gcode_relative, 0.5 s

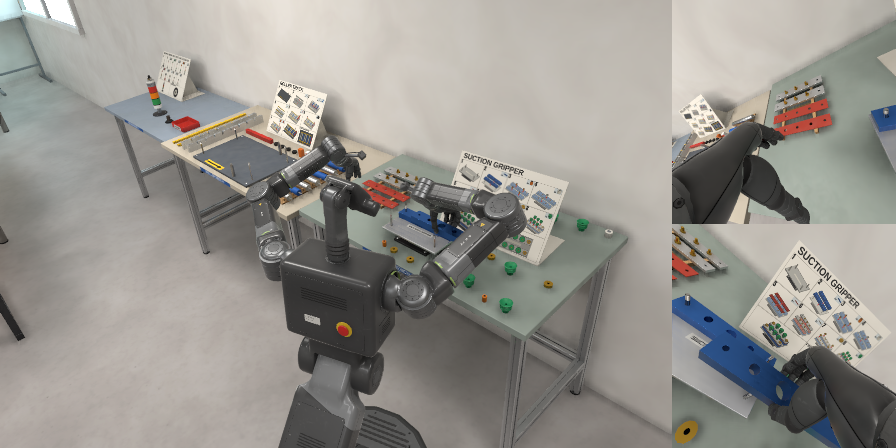R 516 -130 994, -1 0 -100, 94 -34 -1, 38, tips 16 21 124, 21 74 126, 4 74 125, -12 73 122, -27 69 109. L 621 263 1044, 0 0 -100, -100 -9 0, 96, tips 15 12 123, 21 -106 124, 4 -106 125, -13 -107 122, -28 -104 102. Base. Camera -957 -631 2066, 70 44 -55, 47 -88 -11

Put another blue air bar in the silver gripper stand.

T1 G91 G1 X30.3 Y102.1 Z-5.8 A0.0 B0.0 C0.0 S22.9
T2 G91 G1 X0.0 Y1.0 Z-0.2
